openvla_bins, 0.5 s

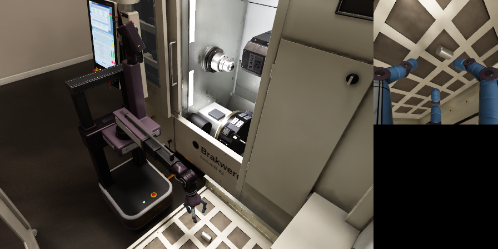R 51 493 1299, 18 89 42, 80 12 -59, 70, tips 0 -43 147, 37 22 146, -37 21 146. Camera 1363, 1 -78 -63

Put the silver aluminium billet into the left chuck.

149 143 117 152 179 168 126 128 128 128 128 128 128 128 128 128
